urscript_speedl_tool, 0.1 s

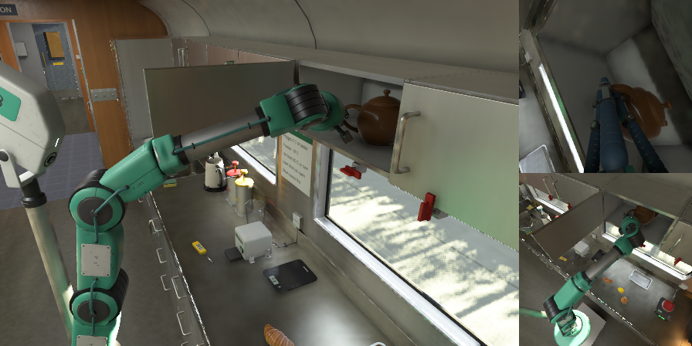R 240 274 1007, 47 32 82, 9 -94 32, 19. Camera 2017, 0 41 91, 100 1 0

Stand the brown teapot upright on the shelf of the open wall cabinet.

speedl(in_tool([0.001, -0.006, 0.002, -0.05, 0.00, -0.02]), a=5)
rq_move(255)
